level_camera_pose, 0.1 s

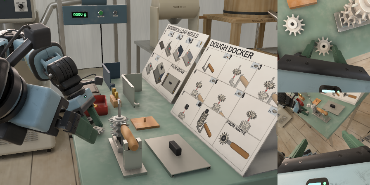R -128 199 413, 25 65 71, 93 5 -37, 110. L -139 417 852, 44 89 -9, -20 0 -98, 55. Camera 434, 0 33 94, 100 1 0
R468550353525565571593505463110 L465604463544589491480500402055

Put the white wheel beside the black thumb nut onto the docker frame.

L465599463544589491480500402045
